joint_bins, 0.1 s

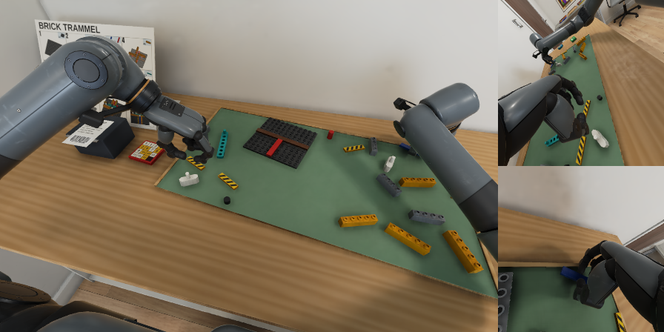R joints 44 43 -30 83 23 -91 68, 697 -342 21, 0 0 -100, 73 -68 0, 3, tips 17 31 108, 25 57 109, 6 44 71, -13 40 64. L joints 13 75 9 133 112 -82 -27, 418 220 124, 1 0 -100, -21 98 0, 7, tips 17 -30 107, 25 -63 109, 6 -44 75, -13 -40 67. Torso joints 502. Base. Camera 128 19 457, 66 16 -73, 24 -97 0

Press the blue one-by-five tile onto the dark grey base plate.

129 128 129 128 128 127 127 0 128 128 128 128 128 128 128 128 128 128 128 128 128 128 128 128 128 128 128 19 128 128 128 128 128 128 128 128 128 128 128 128 128 128 128 128
